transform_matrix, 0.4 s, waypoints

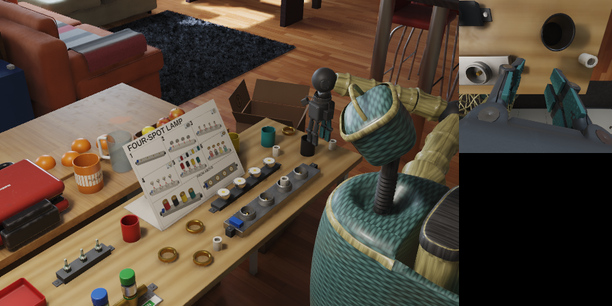R 515 -481 116, 0 0 -100, -30 -95 0, 46. Base. Camera -327 1011 1120, 55 -64 -54, -76 -65 -1
matrix: 0.954 -0.300 -0.003 0.515 -0.300 -0.954 0.004 -0.481 -0.004 -0.003 -1.000 0.116; gripper: 0.046
base: 0.000 0.000 0.000

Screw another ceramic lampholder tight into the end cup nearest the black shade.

matrix: 0.994 0.106 -0.001 0.524 0.106 -0.994 -0.005 -0.600 -0.001 0.005 -1.000 0.101
